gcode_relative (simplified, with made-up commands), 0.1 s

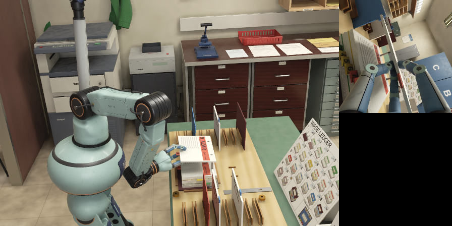R 374 -37 147, 82 57 5, 41 -64 65, 1, tips 0 -7 145, 8 7 147, -7 0 145. Base. Camera 309 -1528 1058, 1 90 -44, 100 -4 -5

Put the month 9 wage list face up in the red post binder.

G91 G1 X1.0 Y0.4 Z-4.7 A-0.6 B-0.5 C-0.5 S22.8
